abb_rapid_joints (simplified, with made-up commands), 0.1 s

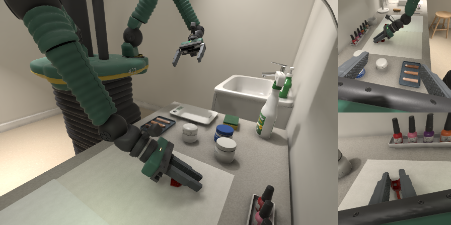R joints 44 72 24 99 131 36 -8, 653 -294 29, 83 25 -49, 29 -96 0, 21. L joints 24 23 1 122 63 73 18, 433 113 280, 16 -86 -48, -97 -3 -26, 110. Torso joints 618. Camera 730 -629 379, -41 81 -41, 88 47 4
T_ROB_R: MoveAbsJ [43.7,71.7,24.0,99.0,130.9,36.2,-8.1], v10, fine, tool0;
T_ROB_R: g_MoveTo 20.9;
T_ROB_L: MoveAbsJ [24.1,22.7,1.0,122.4,62.7,73.4,18.3], v10, fine, tool0;
T_ROB_L: g_MoveTo 110.0;
Set_torso [617.9];

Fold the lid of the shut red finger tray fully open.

T_ROB_R: MoveAbsJ [43.4,71.2,23.9,99.1,131.3,35.4,-8.1], v20, fine, tool0;
T_ROB_R: g_MoveTo 20.6;
